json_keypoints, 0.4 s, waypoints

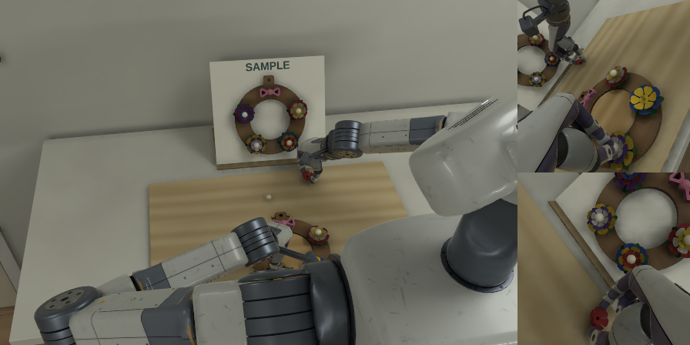R 672 6 25, 0 0 -100, 92 39 0, 14, tips 15 25 124, 15 65 125, 7 44 71, -10 41 63, -21 39 57. L 388 144 60, 1 0 -100, -86 50 -1, 0, tips 14 -39 125, 17 -48 124, 6 -44 70, -10 -40 62, -21 -40 56. Base. Camera -257 317 1006, 69 -13 -71, -16 -99 3
{"right": {"points": [671.9, 5.8, 144.8, 656.5, -0.7, 24.8, 688.2, 12.6, 24.9], "thumb": [15.2, 25.2, 124.1], "index": [14.9, 65.4, 125.4], "middle": [6.6, 43.6, 70.8], "ring": [-9.9, 40.5, 62.7], "little": [-21.4, 39.5, 57.3]}, "left": {"points": [386.7, 144.7, 179.8, 379.3, 149.5, 59.7, 396.6, 139.4, 59.9], "thumb": [13.9, -39.2, 124.6], "index": [17.2, -47.6, 124.4], "middle": [6.2, -43.7, 69.9], "ring": [-10.0, -40.4, 62.3], "little": [-21.0, -39.9, 56.3]}, "base": [0.0, 0.0, 0.000]}

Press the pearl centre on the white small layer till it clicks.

{"right": {"points": [672.9, 6.2, 144.1, 659.0, 0.4, 24.1, 687.3, 12.3, 24.2], "thumb": [15.3, 27.4, 124.4], "index": [15.1, 63.9, 124.8], "middle": [6.5, 43.5, 70.6], "ring": [-9.9, 40.6, 62.4], "little": [-21.1, 39.5, 57.8]}, "left": {"points": [386.7, 145.3, 169.4, 378.3, 150.5, 49.4, 395.6, 140.4, 49.4], "thumb": [15.6, -44.3, 123.5], "index": [17.3, -48.1, 124.2], "middle": [6.2, -43.7, 70.6], "ring": [-10.0, -40.4, 62.6], "little": [-21.1, -39.3, 56.5]}, "base": [0.0, -0.2, 0.000]}
